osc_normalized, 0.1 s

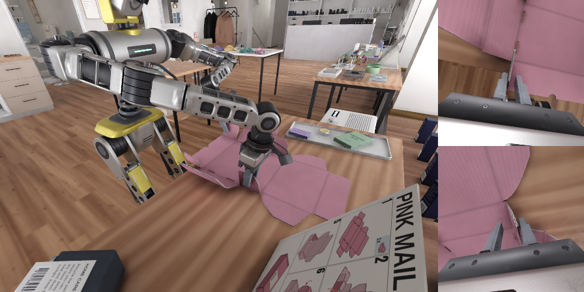R 559 -73 828, -14 2 -99, -9 -100 -1, 35. L 339 182 830, 43 -4 -90, -9 -100 0, 16. Base. Camera 726 -516 1231, -45 72 -52, 86 51 -3

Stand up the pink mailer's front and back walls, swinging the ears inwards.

[-0.001, 0.002, 0.001, 0.000, 0.000, 0.000, 0.39, -0.002, 0.000, -0.001, 0.000, 0.000, 0.000, 0.76, 0.000, 0.000, 0.000]
